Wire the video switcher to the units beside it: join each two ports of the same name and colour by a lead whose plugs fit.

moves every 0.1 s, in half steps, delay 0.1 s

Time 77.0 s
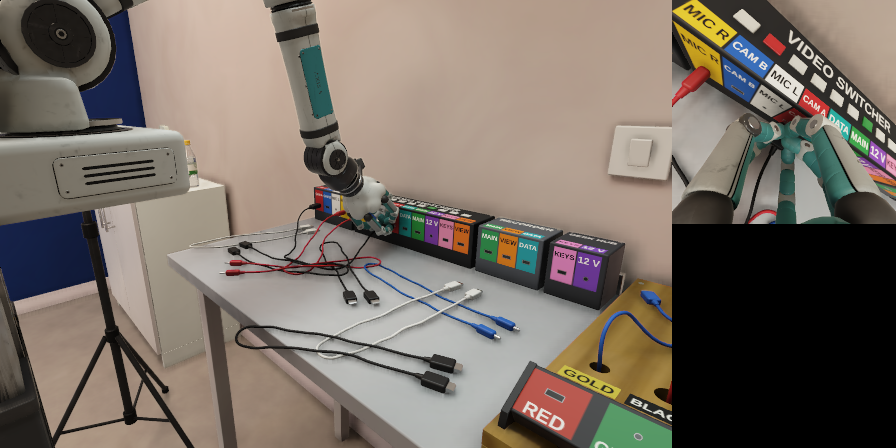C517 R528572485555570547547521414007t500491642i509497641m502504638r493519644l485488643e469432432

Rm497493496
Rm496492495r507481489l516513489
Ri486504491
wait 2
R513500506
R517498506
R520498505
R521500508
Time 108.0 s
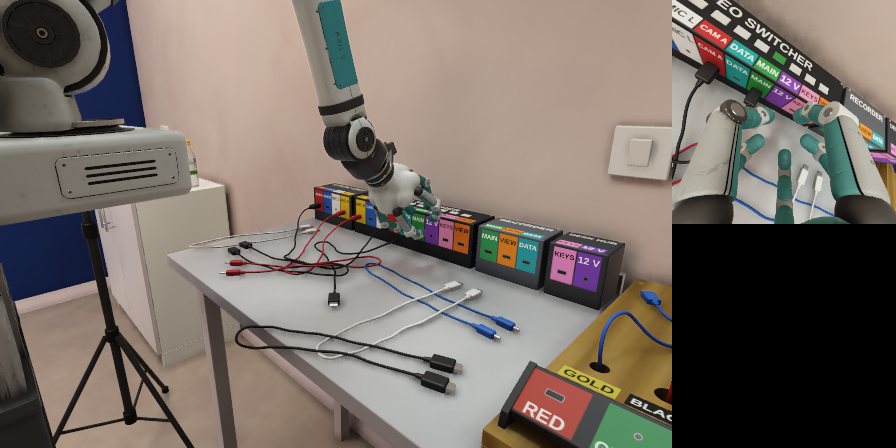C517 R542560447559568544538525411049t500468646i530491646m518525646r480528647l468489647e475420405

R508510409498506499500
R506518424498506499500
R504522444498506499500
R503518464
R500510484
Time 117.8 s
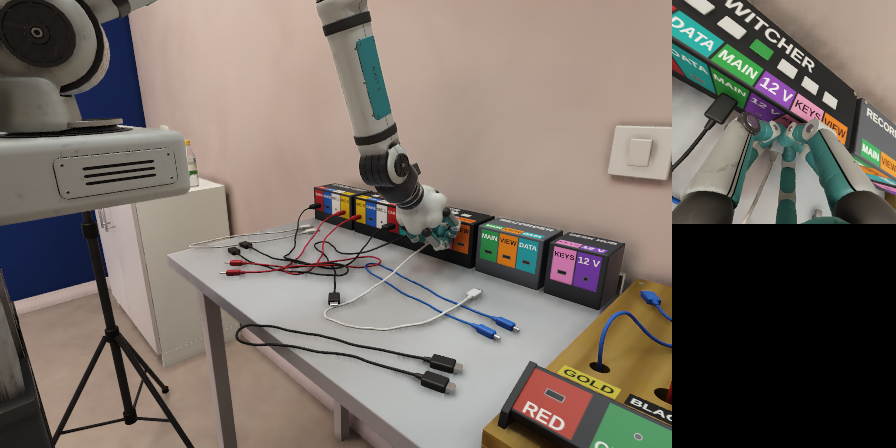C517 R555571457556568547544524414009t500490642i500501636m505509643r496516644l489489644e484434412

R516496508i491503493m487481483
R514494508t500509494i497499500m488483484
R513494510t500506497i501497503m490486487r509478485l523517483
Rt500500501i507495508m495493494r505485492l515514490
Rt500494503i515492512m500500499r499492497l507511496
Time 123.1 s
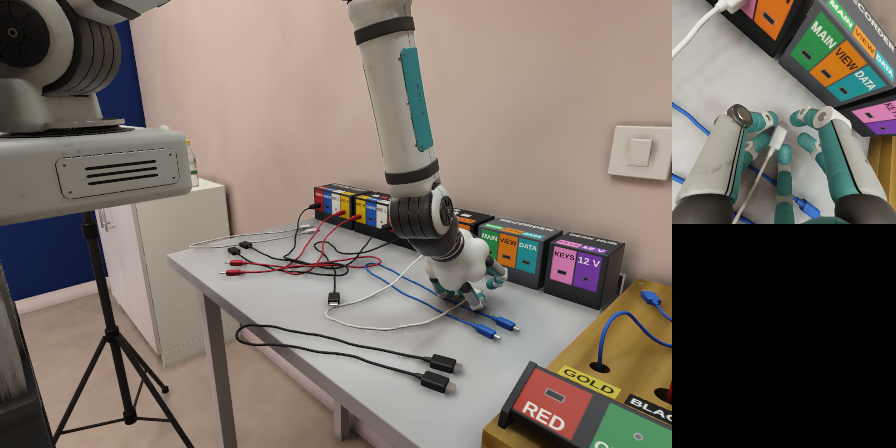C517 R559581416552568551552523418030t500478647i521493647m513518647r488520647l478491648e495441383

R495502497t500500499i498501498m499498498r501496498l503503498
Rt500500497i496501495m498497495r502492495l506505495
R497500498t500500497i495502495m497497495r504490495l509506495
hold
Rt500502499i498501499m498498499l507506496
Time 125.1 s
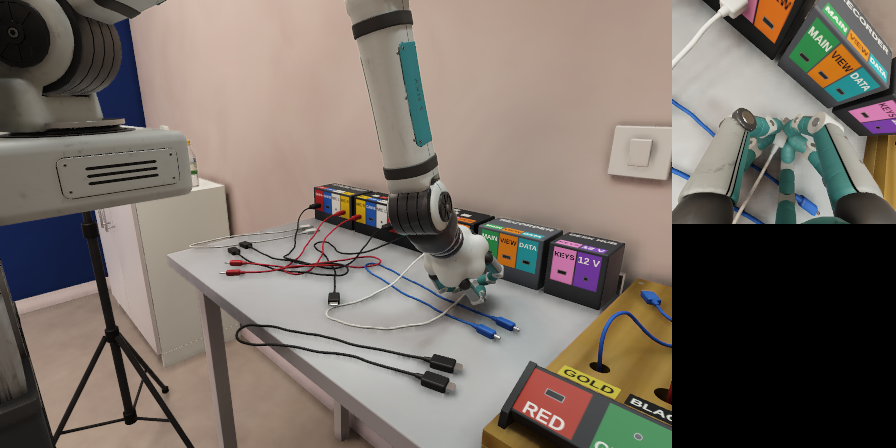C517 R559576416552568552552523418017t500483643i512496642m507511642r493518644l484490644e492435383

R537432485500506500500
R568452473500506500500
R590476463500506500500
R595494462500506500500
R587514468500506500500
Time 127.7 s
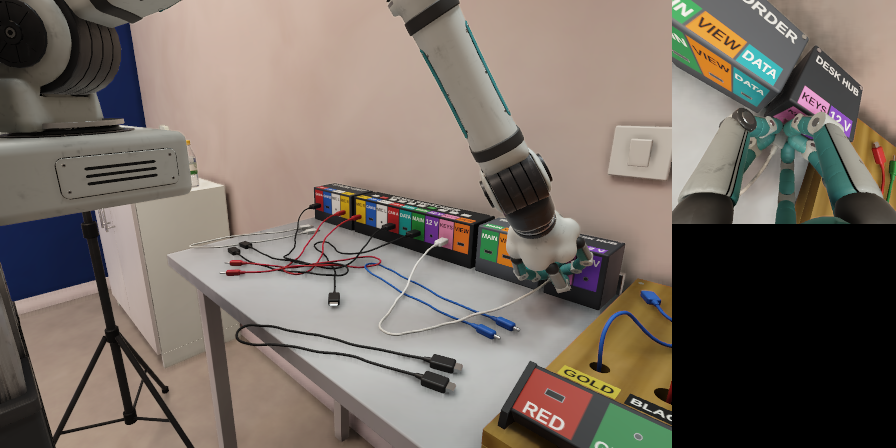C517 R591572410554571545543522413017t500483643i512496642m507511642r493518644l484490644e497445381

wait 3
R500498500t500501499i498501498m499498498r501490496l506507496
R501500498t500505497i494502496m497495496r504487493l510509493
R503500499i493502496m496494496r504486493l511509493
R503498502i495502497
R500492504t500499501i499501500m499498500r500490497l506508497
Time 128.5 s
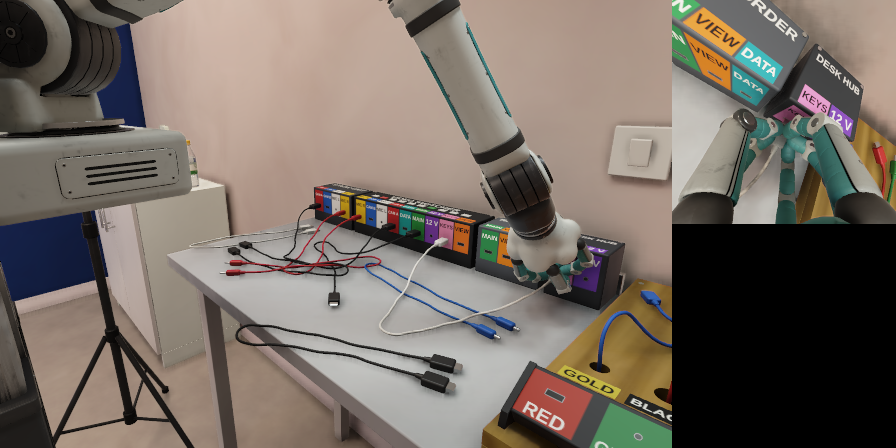C517 R591572410554571545543522413012t500486641i509497640m506509641r494517643l486489643e497446381

R498488508t500493503i508498504m505506503r495498501l497505501
R500490507t500493504i509498505m505506504
R502496504t500496502i505499502m503503502r497496499l500506499
R505500503t500504498i496501498m497495497r503489495l509508495
Rt500509495i492503495m493490493r507485492l514509492
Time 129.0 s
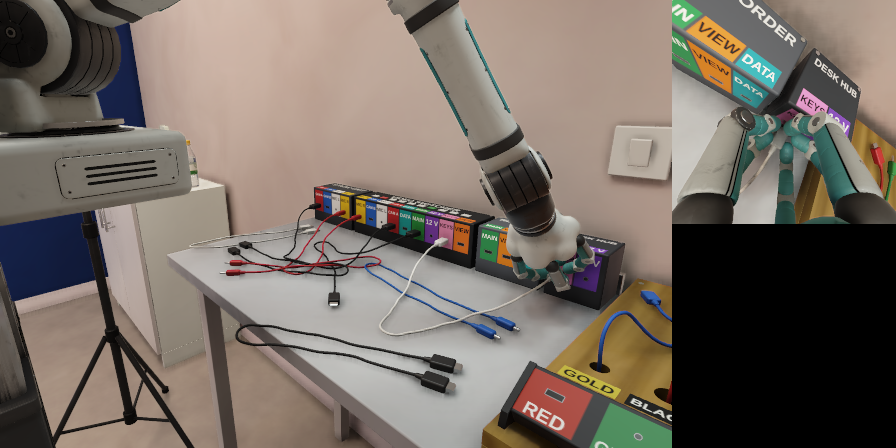C517 R591571410555571545543522413023t500480645i512495642m510514644r490519645l482490645e497445381

R504500505
Rt500504498i496502497m497495497
Rt500499501i501501500m500499500r501490496l507508496
Rt500493504i509498505m505507505r496497501l498505501
Rt500493504i510498505m506507505r495498501l497505501
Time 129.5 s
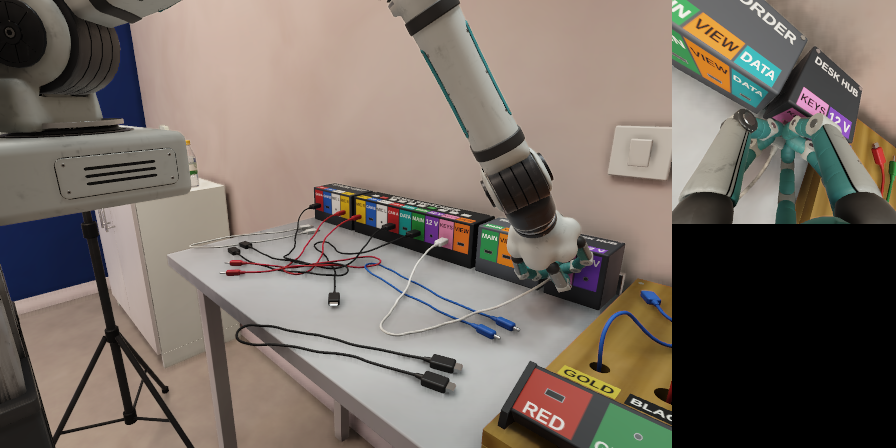C517 R592572410554571545543522413013t500486642i509496640m506509640r494517644l485490643e497445381

Rt500495502i506499503m504505503r497496500l499505500
Rt500503498i499501499m497496497r503490495l508507495
Rt500509495i494502496m493490493r507485492l514509492
Rt500511494i491503494m491488491r509482489l517510489
R503496502t500513492i485505489m489485488r512477484l523513484
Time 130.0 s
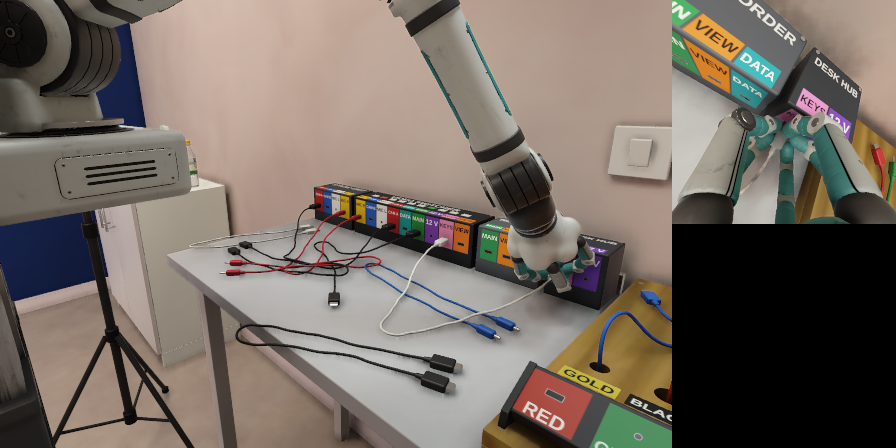C517 R592572410554571545543522413014t500486642i509496640m506509641r493517644l485490644e497445382

R503496502t500509494i488504491m491488490r509479486l519513486
Rt500501499i497501498m496494496r503487493l510511493
R504498505t500494503i507499504m501501501r497495499l501509499
R508498507t500490505i513497507m504507504r493500502l495506502
R509498508r493499502
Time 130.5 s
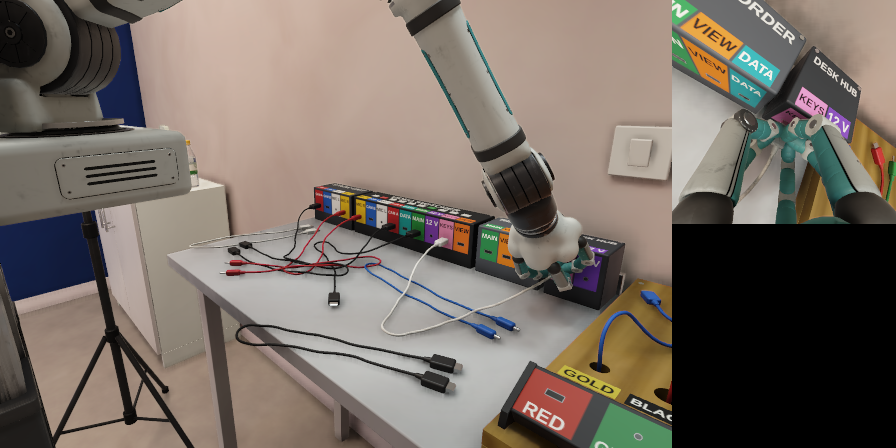C517 R592572410554571545543522413014t500485642i508497640m507510641r494517643l486489643e497446381

R510498511t500498501i506499503m501502501r498495499l502506499
R512498512t500510495i495503497m493489493r507484491l516510491
R513498513t500518489i486505489m487480484r515475482l526513481
Rt500516490i486505489m488482485r514475482l526513481
Rt500508495i492504494m491487490r509479487l520513486
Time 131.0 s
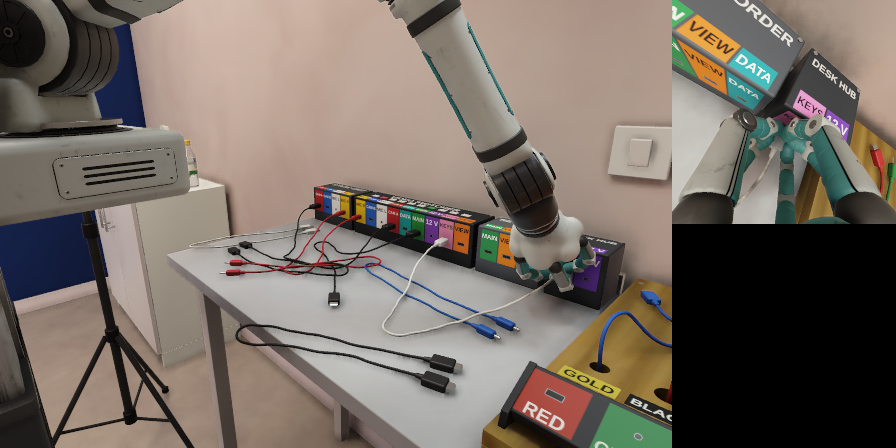C517 R593572411554571545543522413010t500488640i504498637m505509640r495515642l486488642e497446382

R508498510t500501499i501500501m495494496r503487494l511512493
Rt500495503i509498506m500501501r497494499l503509499
Rt500490504i517496508m504507504r493500502l495506502
Rt500491504i516496508
Rt500499500i509498505m499498499r500492497l505508497
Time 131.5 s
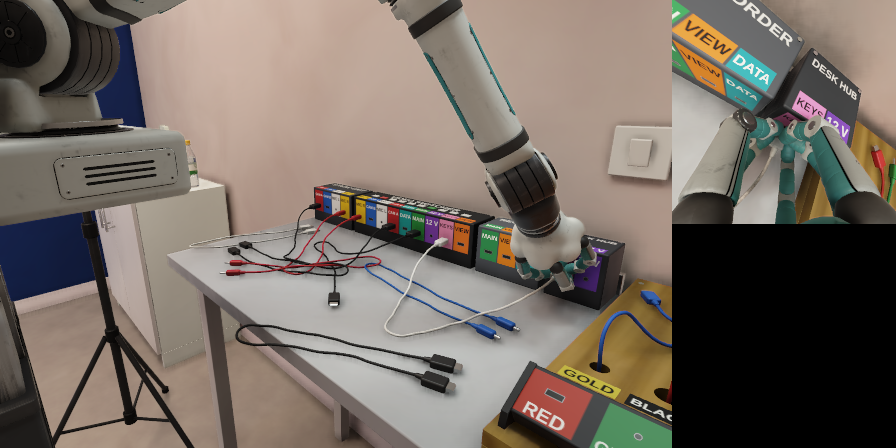C517 R593572411554571545543522413020t500481644i504499637m507513643r492518644l483489645e497446382

Rt500511495i499501499m491486490r508482489l518511489
Rt500517490i492503493m486479483r513475482l526514481
R512496512t500514492m489483486l524514483
R519496519i495503496m490485487r511479485l522513484
Rt500506496i499501500m492489490r508483488l517514487
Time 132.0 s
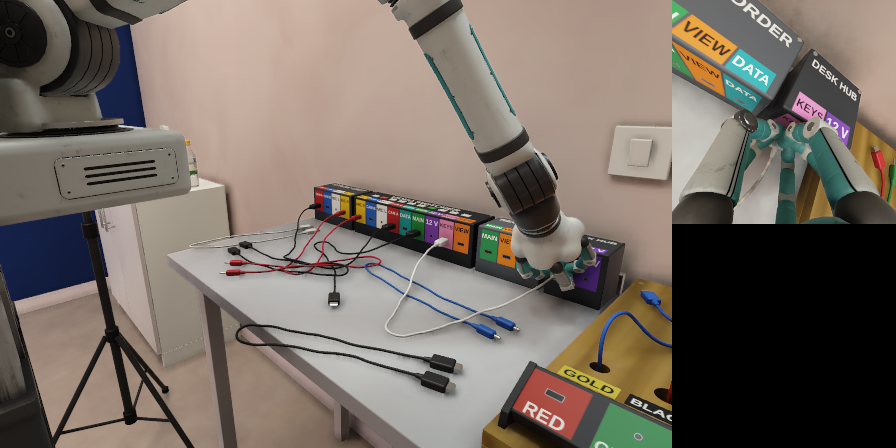C517 R594572411554571545543522412009t500488640i500500633m506509641r495515642l487488643e498447382

R512496512t500495501i512496507m501500498r500495497l504509496
R503494502t500484505i526491513m510512504r491507503l489503502
R496490495t500481506i528491514m512516506r488511505l484501504
R492484493i535489514r487511505l483501504
R493474496t500489503i537489512r490507503l486501503
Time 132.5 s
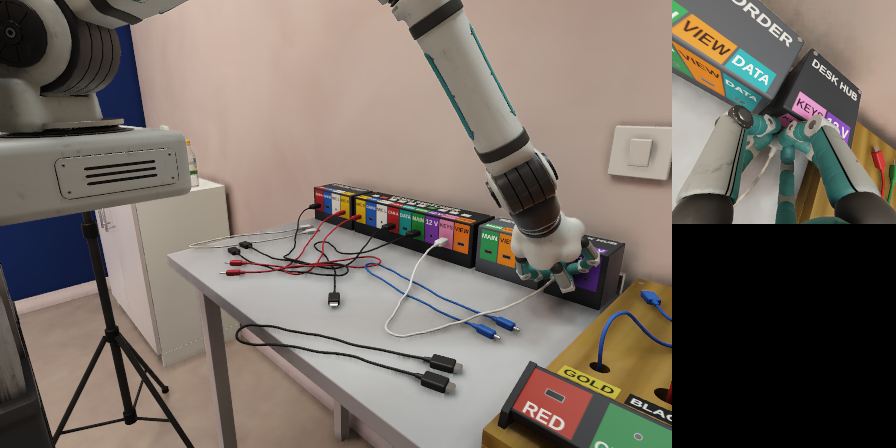C517 R593572410554571545543522413035t500474645i507497638m515520645r487522645l476489645e497445381

R492462498t500496501i537489510r496502501l494501501
R491446499t500500501i531491509m500501500r499499500l499500500
R481452500500508500500t500505500i505498505m498497500r503495500l505501500
R473464498500522500500t500508500i493502502m496494500r505493500l508502500
R465478495500530500500t500510500i483505498m494492500r506491500l511503500
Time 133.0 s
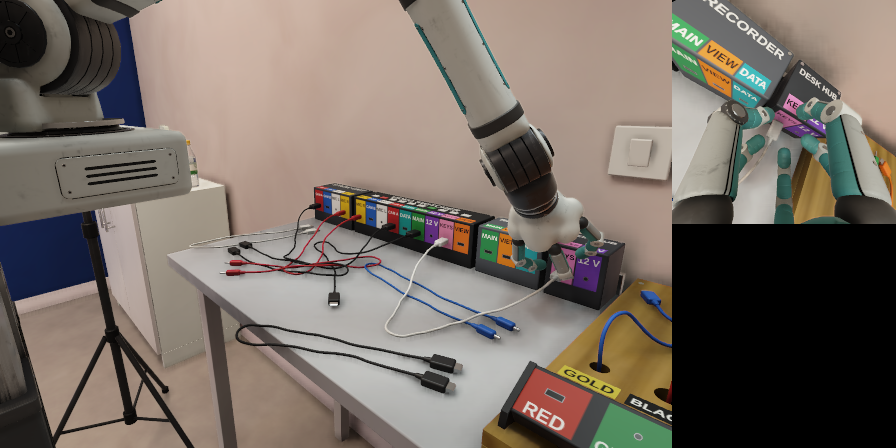C517 R589562409557570543540522411043t500470647i534489649m517524646r482524647l470490647e492435382

R465486495500534500500t500511500i486504498m493491500r507490500l511503500
R466492498500534500500t500509500i493502499m494492500r504495500l512504500
R469496497498532499500i494502500m497496500r504495500l506502500
R471496499498532499500t500504500i495502500m498497500r503496500l506502500
R469498498500532500500t500504498i494502497m497495497r505494497l505502497
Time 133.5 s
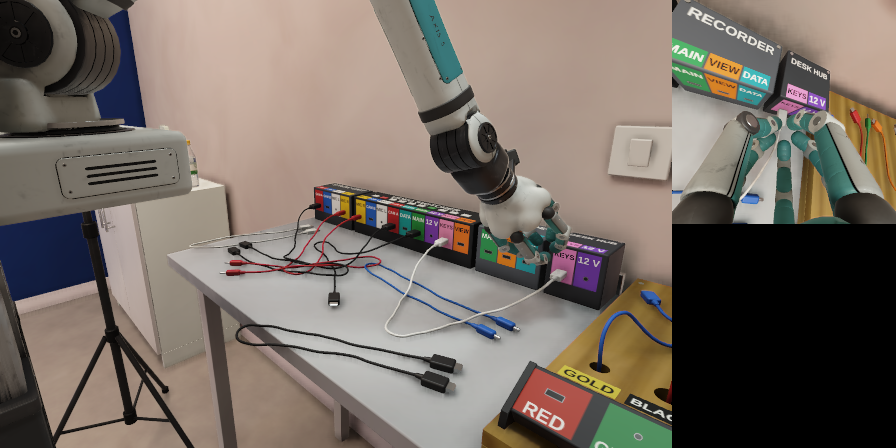C517 R582560408567570524512522403018t500484647i517494647m510514647r490515647l484495647e486428388

R470498496500534500500t500502500i498501500m499499500r501498499l502501500
R470498496499536497500i499500500m500499500
R467498496499538497500l499500501
R464498497500538500500
R465498495500538500500
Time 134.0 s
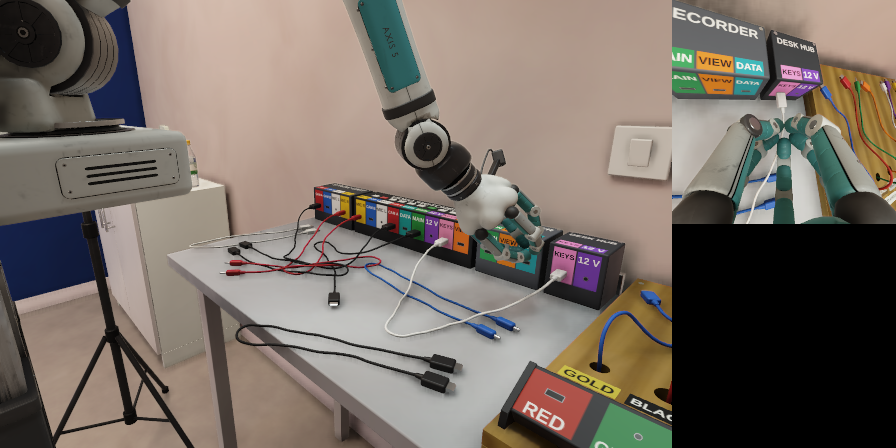C517 R574560407572569502481522404013t500486647i514495647m509512646r492512646l486496647e483425396

R465500495498540499500
R465500495498540499500
R464500497500538500500
R465500495501538498500
R467502496499540497500
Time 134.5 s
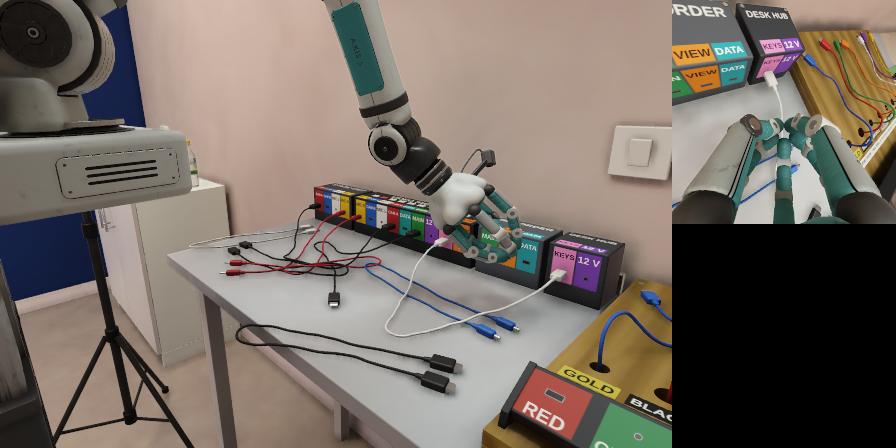C517 R565560405568569477450522416013t500486647i514495647m509511646r491512646l486496647e480425405

R467506496498540499500
R470508496500538500500
R471510494500538500500
R472514497500540500500
R473518498498540499500
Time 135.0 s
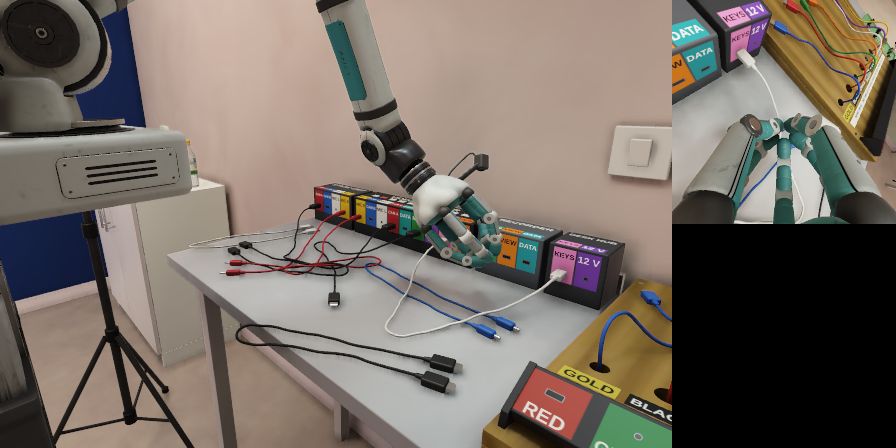C517 R556562404557568454424522439013t500486647i514495647m509511646r491512646l486496647e480429413

R476518497498538499500
R480520495501536498500
R486516496501526498500
R493506496
hold
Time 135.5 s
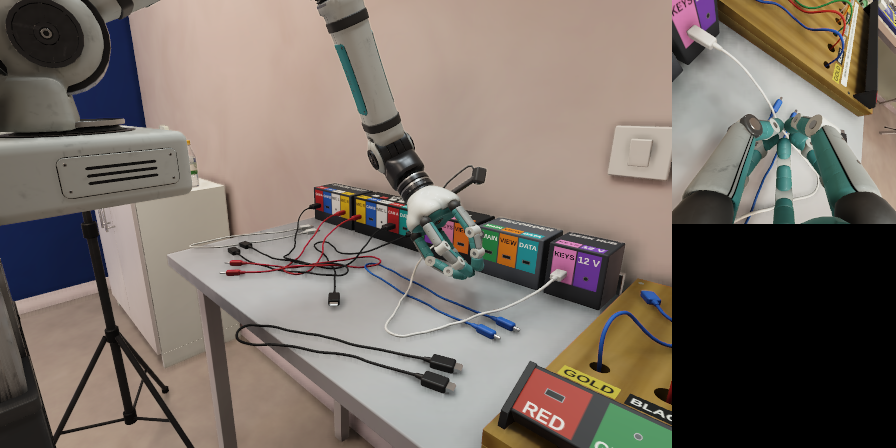C517 R551567403542568439410523463013t500486647i514495647m509511646r491512646l486496647e482435417

hold
hold
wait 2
R499500497
hold
hold
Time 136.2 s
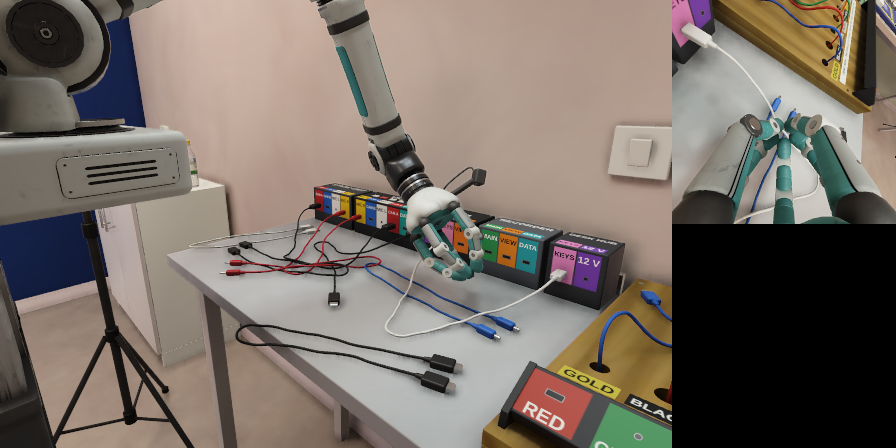C517 R551567403542568439410523463013t500486647i514495647m509511646r491512646l486496647e482435417

R502498497
R514498485
R528498473
R540500461502498501500
R545506457
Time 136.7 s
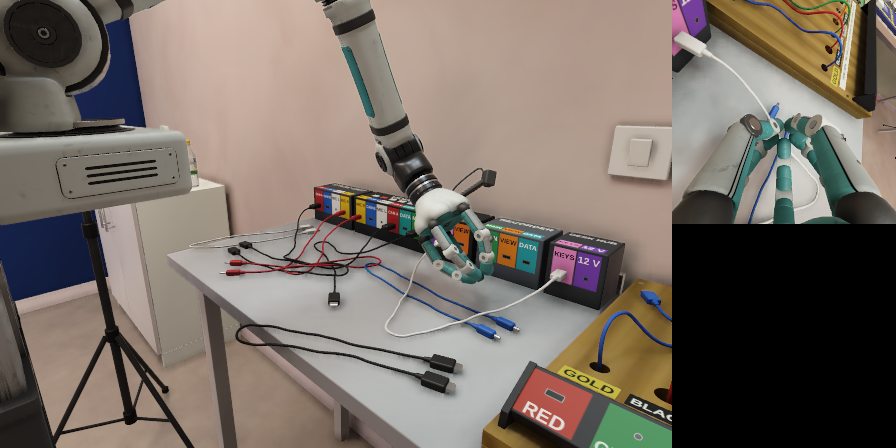C517 R556567398542568440410523463013t500486647i514495647m509511646r491512646l486496647e485436414

R535526465
R522546478t500498500i501500500m501501500r499501500l499499500
R509550489t500495500i505499500m503504500r497504500l496498500
R503540495t500492500i508498500m505507500r495507500l492497500
R500518496500500500500t500490500i510497500m506509500r494509500l490497500
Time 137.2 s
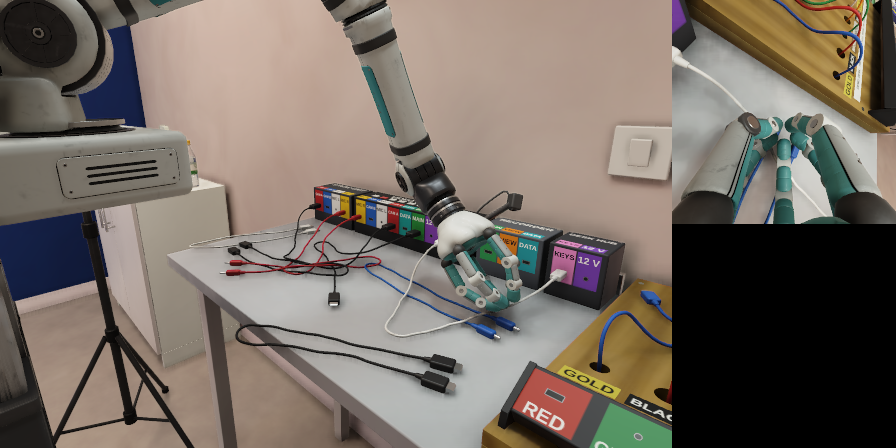C517 R562577393542568440410523463021t500481647i517495646m511514646r489515646l483494647e491445411

R501500494t500490499i510496500m506509500r494509500l489497500
R501492494
R500492496l494498500
R500494496t500499500l496498500
R500494496
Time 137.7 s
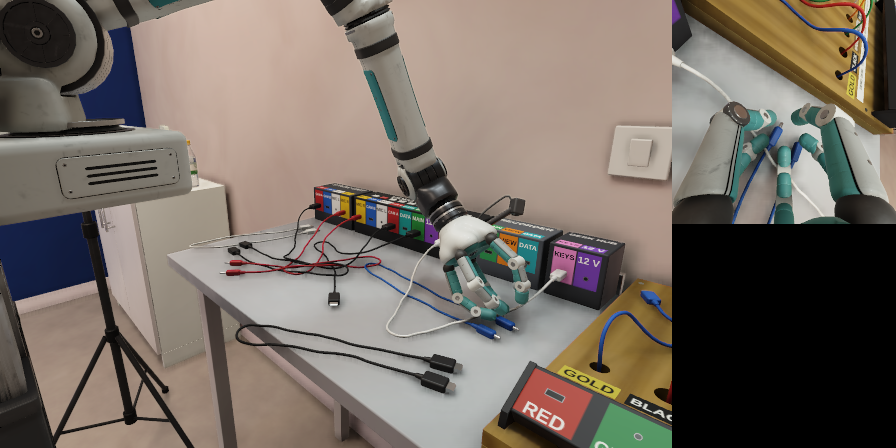C517 R563577392542568440410522463041t500472646i527491646m517523646r483523646l472491646e491445411

R500494496l500499500
R500496496
R500504496
R500512496
R502516497
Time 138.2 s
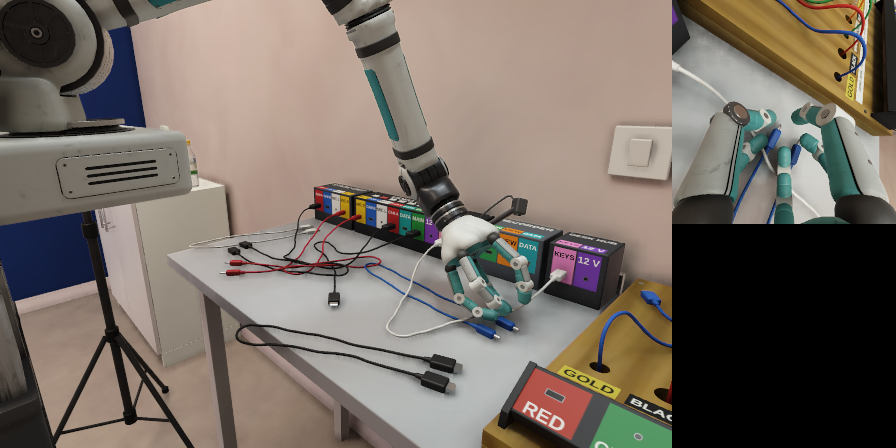C517 R563577391542568440410522463042t500471646i527491646m517523646r483523646l472490646e491445410

R501514498
R498510499l500501501
R496508500t500501500i499501500m499499500r500499500
R496506500t500504500i496502500m497497500r502497501l502502501
R495506501t500508500i492503500m495494500r504495500l505503500
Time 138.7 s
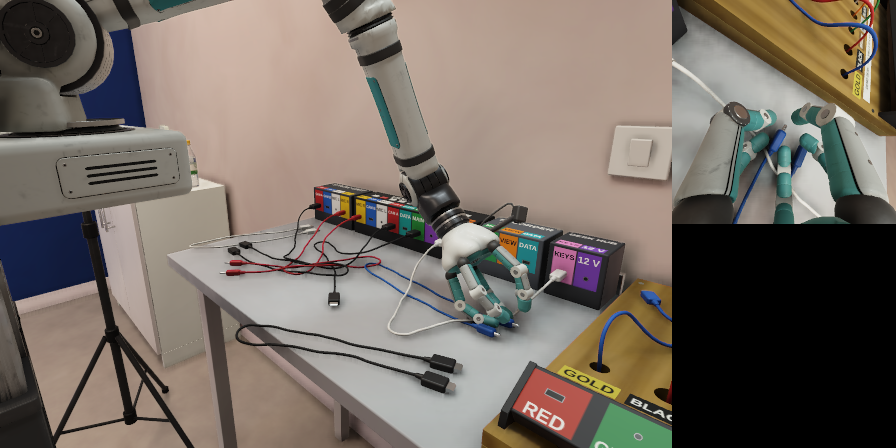C517 R564580391542568440410522463038t500473646i526492646m516522646r485521646l476490646e492448411

R495508501t500510500i490503500m494492500r505493500l507504500
R495508501t500511500i489504500m493490500r506491500l509506500
R495506501t500511500i489503500m493490500r501497500l509507500
Rt500504500i495502500m497496500r497502500l506506500
R496502500t500504500i495502499m497496499l497503499
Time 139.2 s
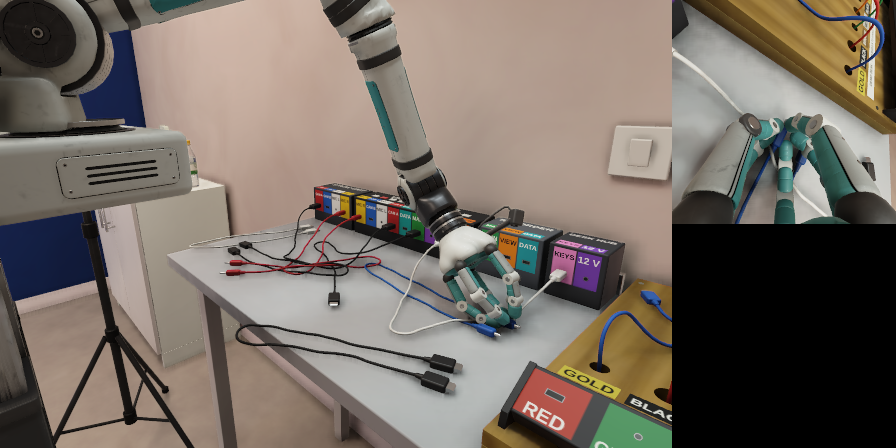C517 R563582392542568440410522463015t500487647i513496647m508512647r491517647l485491647e492449411

Rt500502498i495502497m498496497r502492498l504506497
Rt500506497i491503495m495492495r505488496l508507495
Rt500506496i490503494m494491494r507487495l511508495
Rl510508494
R500496496
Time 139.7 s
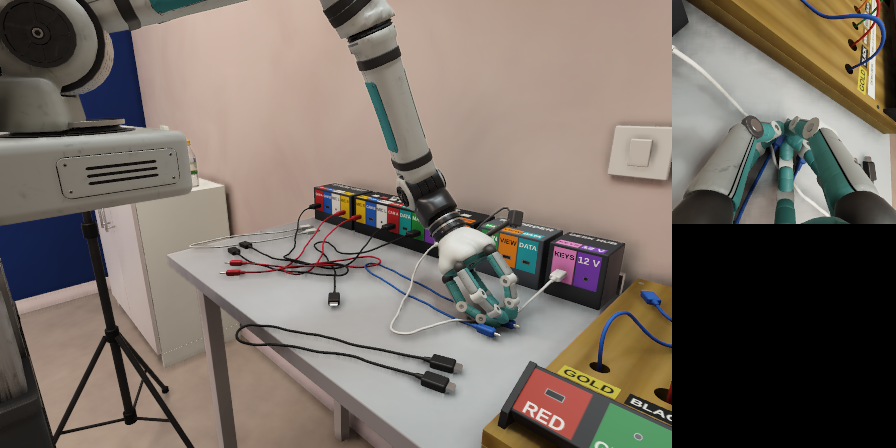C517 R563582392542568440410522463008t500490645i510497645m505508645r493515646l488491646e492449412

R508488484
R518478471t500503499i495502497m498496498r502492496l506507497
R528460458
R530444455500496500500
R515430467500486500500i494502497r502491496
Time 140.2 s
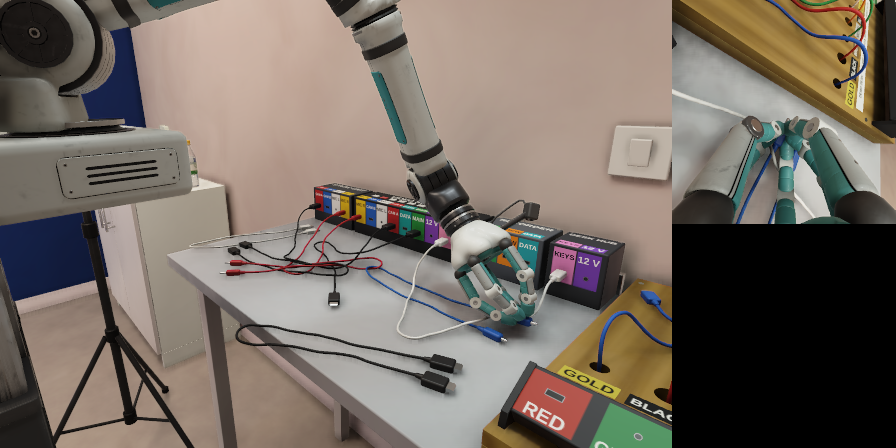C517 R568574384542569441410522462009t500490646i510497646m505508645r493515646l487491647e492444405

R501424487500476500500l507507496
R492422498499468497500t500504498m497495497r502490496
R488426500499466497500i493502496l507507495
R487430502500464500500r503490496l508507495
R484432507499462502500m497494497r503490495
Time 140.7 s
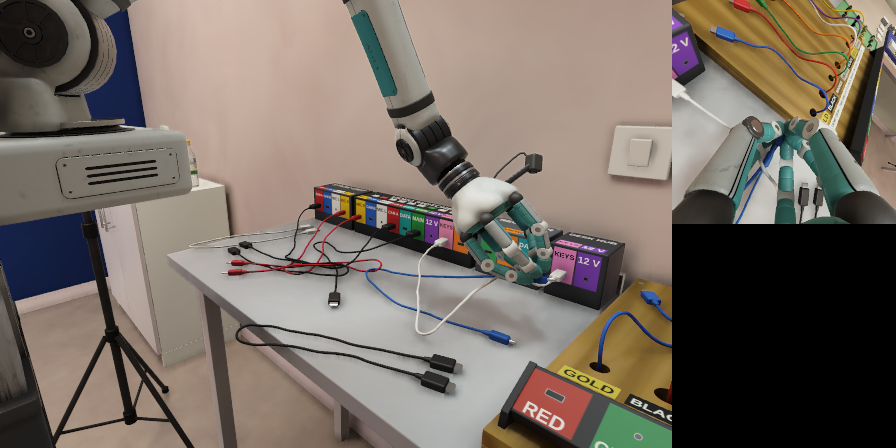C517 R567557383556568453422523441008t500490646i510497646m505508645r493515647l487491647e484428400

R477438514500462500500
R469446524500464500500
R463458534500464500500i492502496m497494496
R460472543500462500500t500505497i492503495r504489494l509508494
R457488549502462501500i491503495m496493495
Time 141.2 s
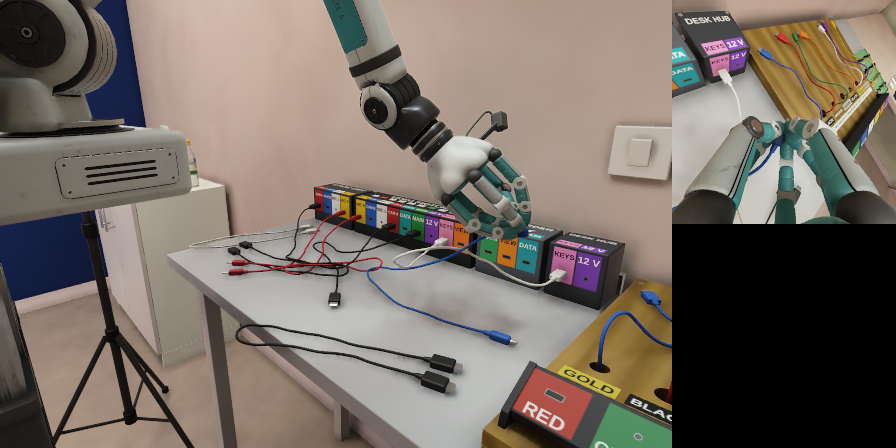C517 R559543392569568477450522416008t500490646i510497646m505508645r494515647l487491647e468411394

R456498550502462501500r504488494l510508494
R456504550500462500500t500505497
R456504550500462500500
R457504551502462501500
R457504551502462501500
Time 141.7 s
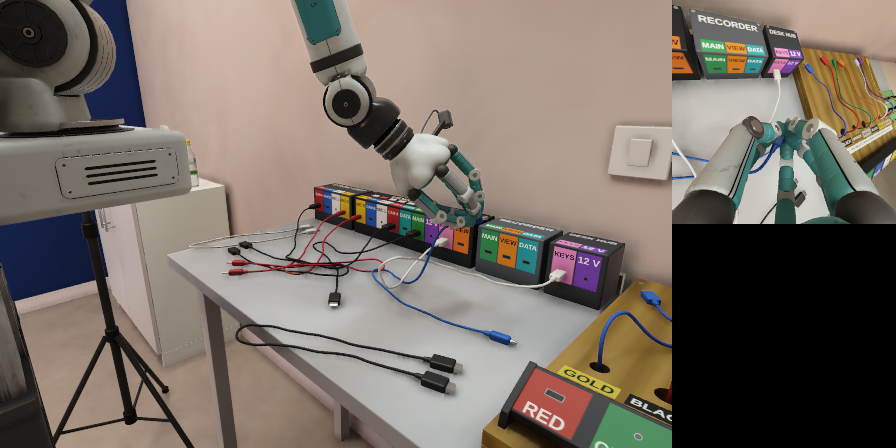C517 R548544406573569502481522404008t500490645i509497646m505508645r494515646l488491646e463407394

R457504551500462500500
R458504550501462498500
R458504550503462499500
R460506551502462501500
R463510553500462500500
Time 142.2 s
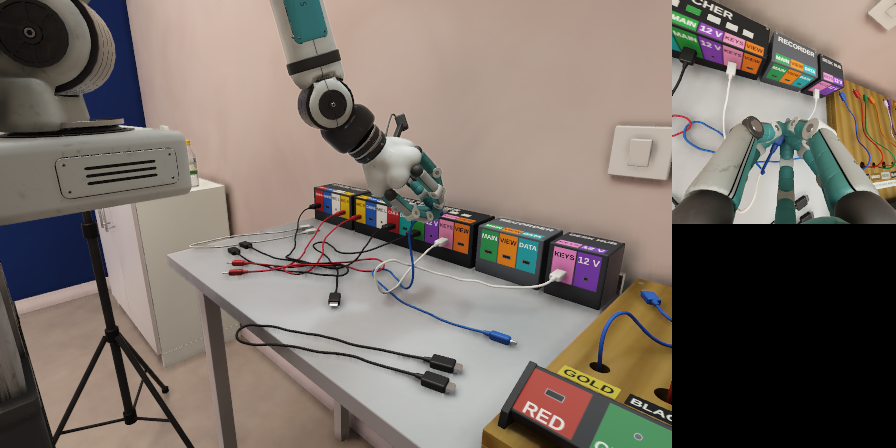C517 R537545421568568526515522404008t500490645i509497646m505508645r494515646l488491646e461406394

R467514555500462500500
R475518557502462501500
R484524561502464501500
R497538571500474500500
R508550580500486500500
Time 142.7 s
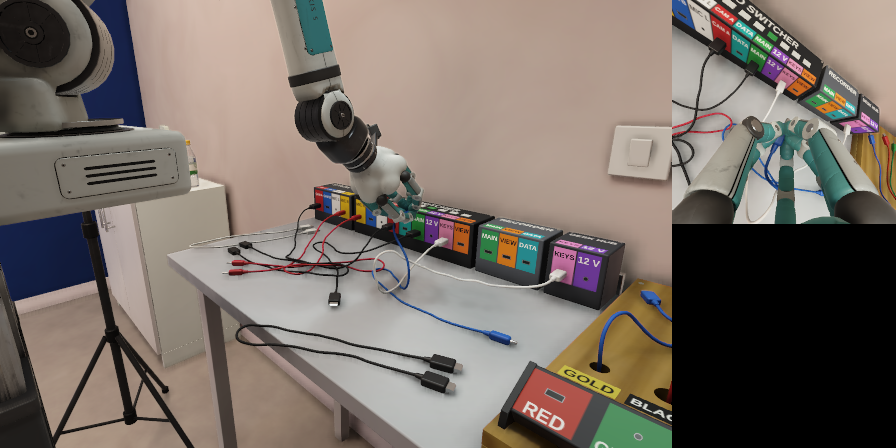C517 R532552438557568546544522413007t500490645i509497646m505508645r494515646l488491646e467412399

R518560583
R528562578
R537560562
R539554547
R534540530
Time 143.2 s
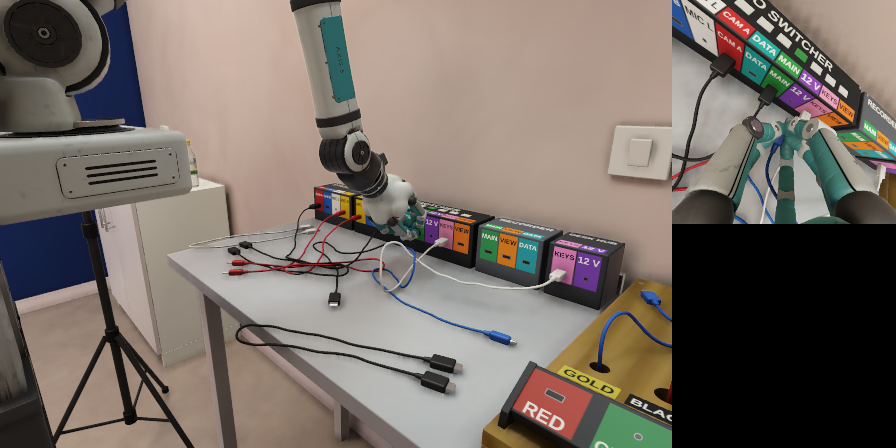C517 R540568457555569547545522414007t500490645i509497646m505508645r494515646l488491646e478428413

R524526519
R512512507
hold
hold
hold
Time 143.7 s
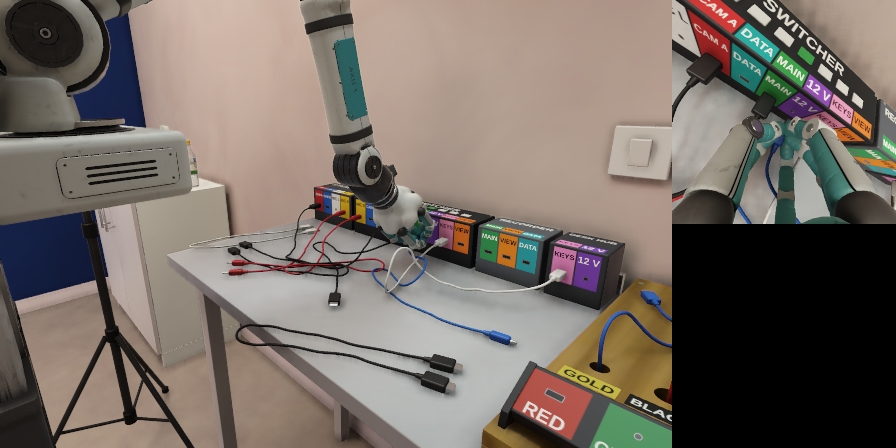C517 R543572460556569547545522414007t500490645i509497646m505508645r494515646l488492646e481432415

hold
R504496505504504498500
R508494510506506494500
R508494510
R508496507501502498500
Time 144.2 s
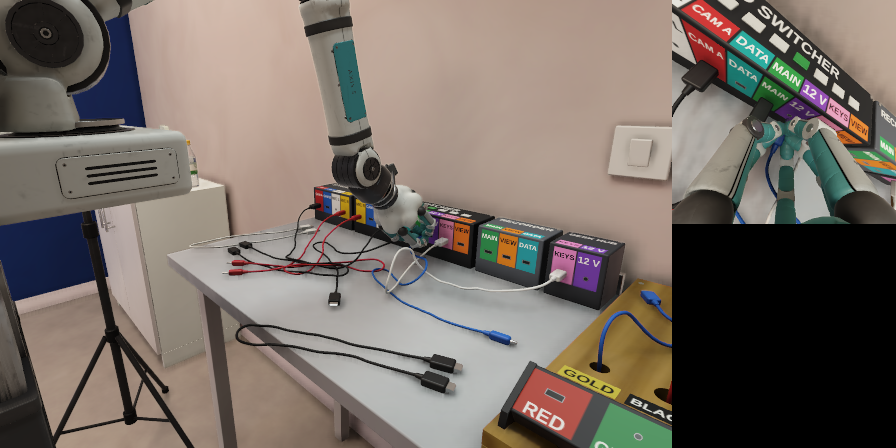C517 R544571462558566547544523413007t500490645i509497646m505508645r494515646l488492646e481433417

R507496504
R505496503
R505498503
R507500504
R509500505
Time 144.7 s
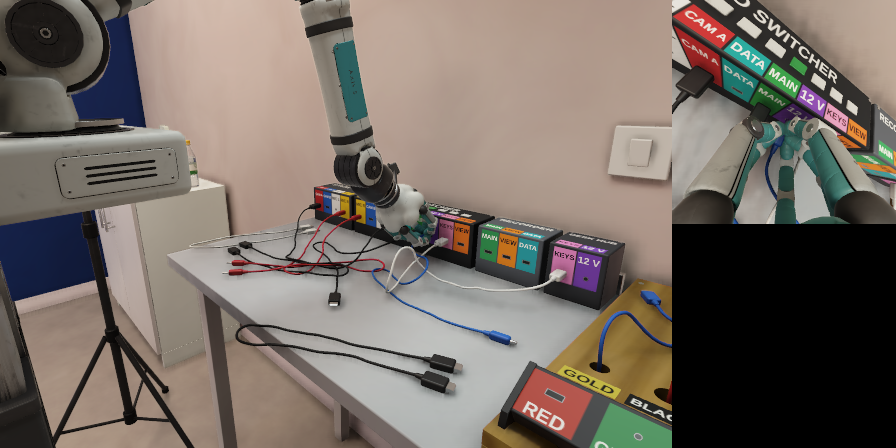C517 R545571462558566547543523413007t500490645i509497646m504508645r494515646l488492646e481433417

R510498506
R510496506
hold
hold
R503496502t500506496i489503493m496492494r506487492l512508492
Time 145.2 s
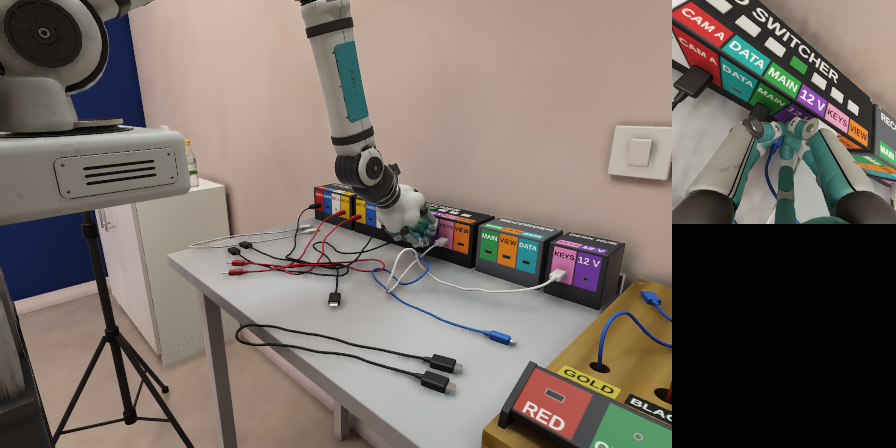C517 R546571462558567546543523413007t500490645i509497646m504508644r493515647l487492647e481433417

R498496496t500510494i485505490m493488491r509483489l516509489
R497500493i484505489r509482489l517510489
R497504493m492488491
R498502496
R503500499t500507496i487504492m494490493r506485491l513509491
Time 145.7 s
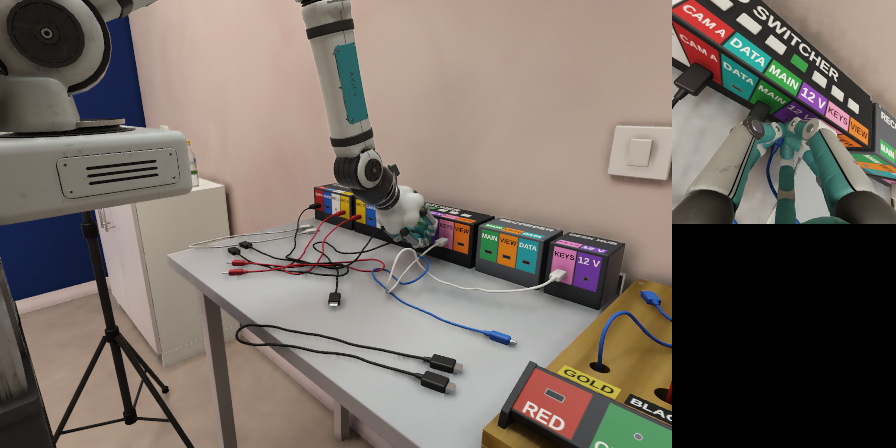C517 R545572462559566547543523413006t500491644i509498645m504507644r495514646l488492646e481433417

R505498503
R507498504
R509498505t500508495i486504491m493489492r506484490l514510490
R508496507t500509494i484505489m492488491r507483489l516510489
hold
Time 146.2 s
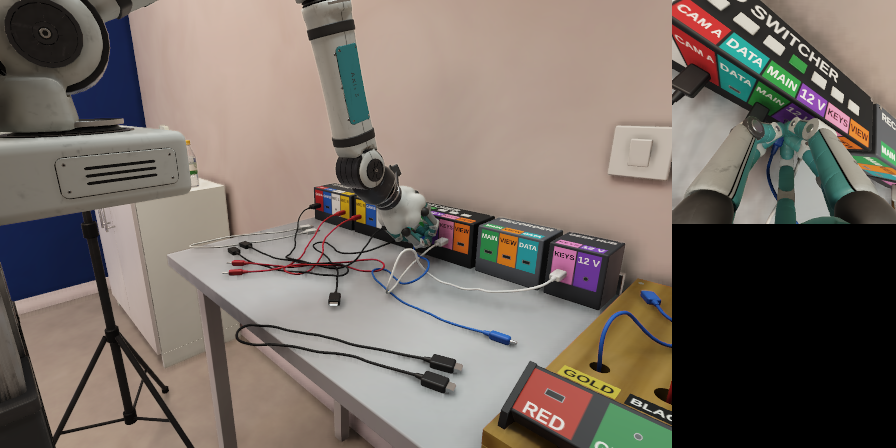C517 R546572463559566547543523413006t500491644i509498645m504507644r494515646l488492646e481434417

R506496506
Rt500509495i485504490
hold
Rt500511493i482505487m491485488r510480486l519511486
R503496507t500517488i474508479m486478480r515473478l527514478
R500496507t500518487i473508478r515472477l528515477
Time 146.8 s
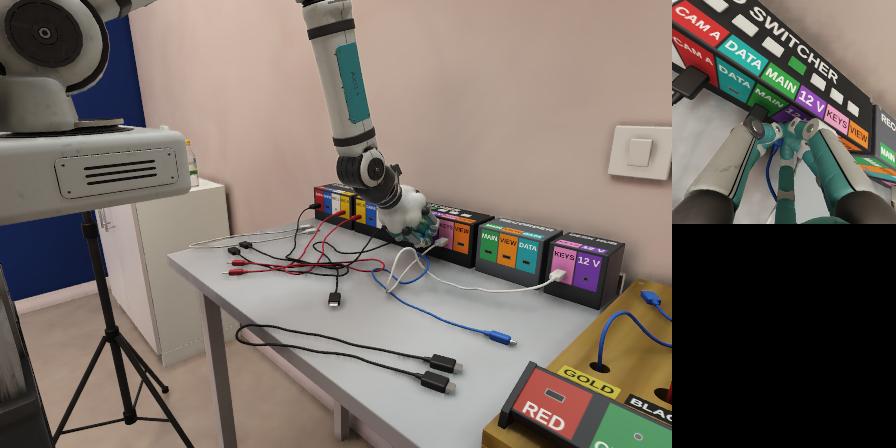C517 R547572463559566546543523413005t500493644i508498645m503507644r495514646l488492646e481434417

Rm486477479
R503498507i473507478
R505498508
R507498511
R511498513
R512496514
